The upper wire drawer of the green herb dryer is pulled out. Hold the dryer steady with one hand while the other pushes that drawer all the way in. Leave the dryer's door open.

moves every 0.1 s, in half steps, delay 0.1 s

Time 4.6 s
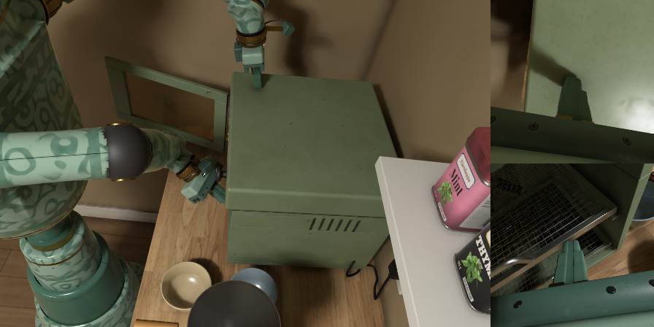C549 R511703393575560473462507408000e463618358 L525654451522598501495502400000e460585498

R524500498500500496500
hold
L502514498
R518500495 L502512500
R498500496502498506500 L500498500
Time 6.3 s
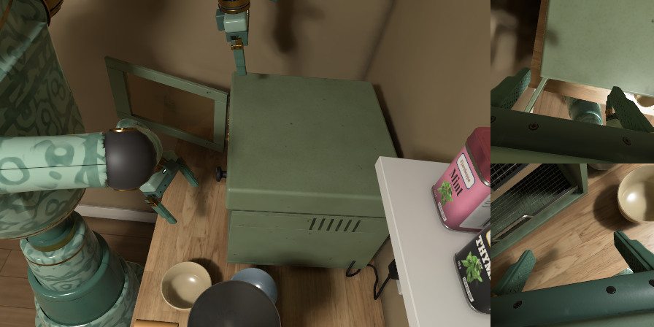C549 R481703393552584483463505407110e467611348 L514635451521598501495502400110e452576503

L500500500
R496500500
R494500500
hold
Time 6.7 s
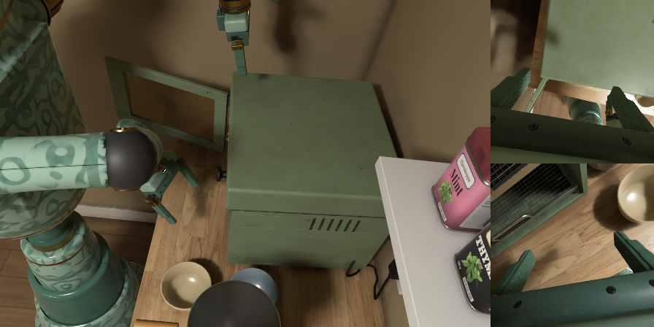C549 R481703393552584483463505407110e467611348 L515635451521598501495503400110e452576503

hold
hold
hold
hold
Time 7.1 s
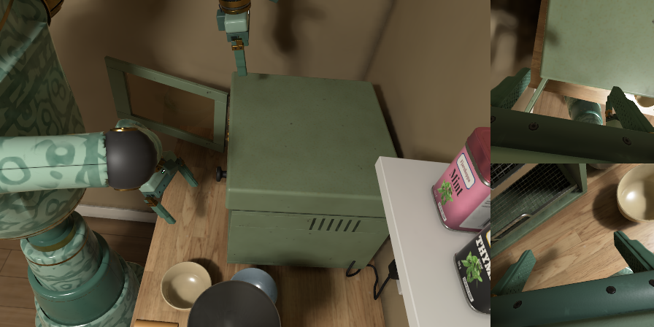C549 R480703393552584483463505407110e467611348 L515635451521598501495503400110e452576503

hold
hold
hold
hold
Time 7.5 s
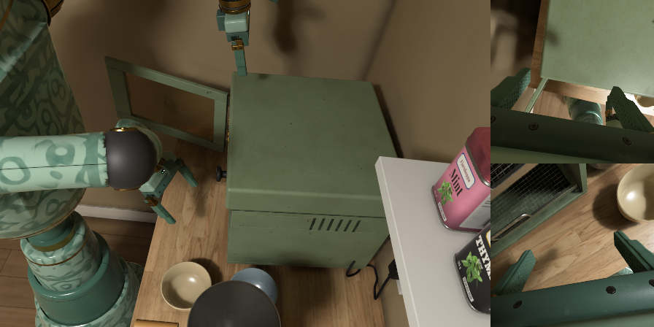C549 R480703393552584483463505407110e467611348 L515635451521598501495503400110e452576503

done
